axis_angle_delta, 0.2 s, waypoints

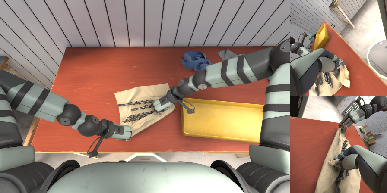R 369 -72 878, 0 0 -100, -26 97 0, 0, tips 11 36 105, 18 44 106, 5 43 106, -11 38 102. L 243 87 885, 0 0 -100, -7 100 0, 0, tips 13 -41 104, 20 -46 107, 3 -40 106, -11 -38 102. Base. Head 0 62. Camera 119 0 1516, 47 0 -88, 0 -100 0

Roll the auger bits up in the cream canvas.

right position: -0.2 -0.1 0.7; rotation: 0.69 0.10 -0.72 0.3; thumb: 0.7 4.2 -2.7; index: -0.3 -2.6 -1.4; middle: 0.0 -1.4 -0.9; ring: 0.0 0.0 0.0
left position: 0.0 0.0 0.0; thumb: 0.6 -3.7 -2.6; index: -0.5 2.9 -1.6; middle: 0.2 1.5 -0.9; ring: 0.0 0.1 0.0
base: 0.0 0.0 0.0
head: 0.1 -0.1
